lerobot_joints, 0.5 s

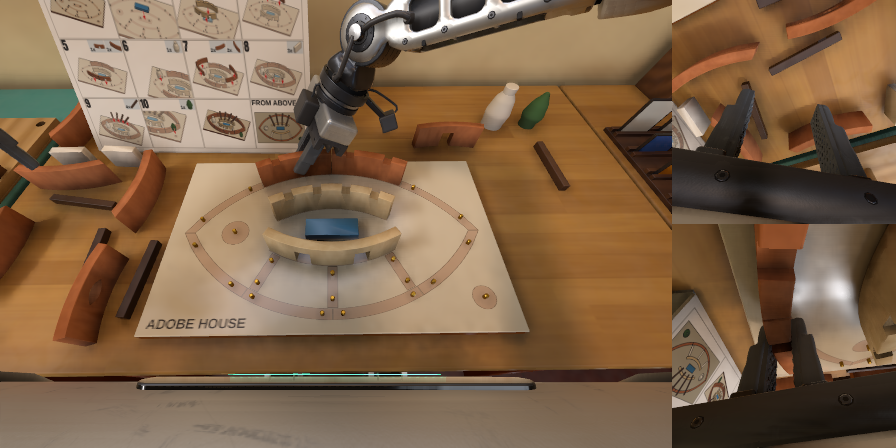R joints 107 13 -121 88 -44 43 127, 438 60 46, -11 49 -86, -98 -21 0, 14. L joints 107 88 -84 125 -76 108 -85, 300 361 166, 0 0 -100, -82 57 0, 50. Torso joints 315. Base. Head 0 58. Camera 109 0 374, 53 0 -85, 0 -100 0
{"right_j1.pos": 106.8, "right_j2.pos": 13.3, "right_j3.pos": -121.3, "right_j4.pos": 87.8, "right_j5.pos": -44.1, "right_j6.pos": 42.7, "right_j7.pos": 127.1, "right_grip.pos": 12, "left_j1.pos": 107.3, "left_j2.pos": 88.0, "left_j3.pos": -84.4, "left_j4.pos": 125.4, "left_j5.pos": -75.9, "left_j6.pos": 108.2, "left_j7.pos": -85.1, "left_grip.pos": 46, "t1.pos": 315.3, "forward.pos": 0.0, "left.pos": 0.0, "turn_left.pos": 0.0, "pan.pos": 0.0, "tilt.pos": 58.0}

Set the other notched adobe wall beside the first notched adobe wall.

{"right_j1.pos": 106.8, "right_j2.pos": 13.3, "right_j3.pos": -121.3, "right_j4.pos": 87.8, "right_j5.pos": -44.1, "right_j6.pos": 42.7, "right_j7.pos": 127.2, "right_grip.pos": 26, "left_j1.pos": 107.3, "left_j2.pos": 88.0, "left_j3.pos": -84.4, "left_j4.pos": 125.4, "left_j5.pos": -75.9, "left_j6.pos": 108.2, "left_j7.pos": -85.1, "left_grip.pos": 46, "t1.pos": 315.2, "forward.pos": -0.1, "left.pos": 0.0, "turn_left.pos": 0.0, "pan.pos": 0.0, "tilt.pos": 57.9}
